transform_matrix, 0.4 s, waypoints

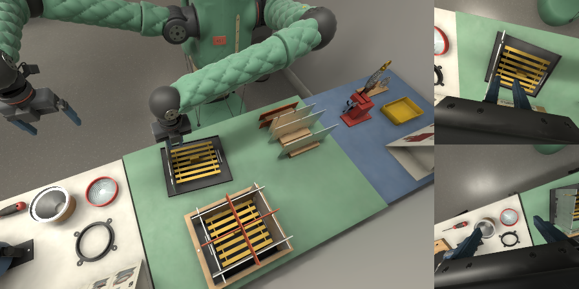R 600 -691 299, 0 0 -100, 0 100 0, 110. L 688 -374 183, 1 -4 -100, -9 100 -4, 26. Camera 1060 -351 810, -46 16 -87, 29 96 2
right matrix: -1.000 0.000 -0.001 0.600 0.000 1.000 0.002 -0.691 0.001 0.002 -1.000 0.299; gripper: 0.110
left matrix: -0.996 -0.088 0.006 0.688 -0.088 0.995 -0.041 -0.374 -0.002 -0.042 -0.999 0.183; gripper: 0.026

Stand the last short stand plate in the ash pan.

right matrix: -1.000 0.001 -0.002 0.601 0.001 1.000 0.000 -0.691 0.002 0.000 -1.000 0.299
left matrix: -0.857 -0.515 0.010 0.674 -0.515 0.857 -0.019 -0.236 0.001 -0.021 -1.000 0.183
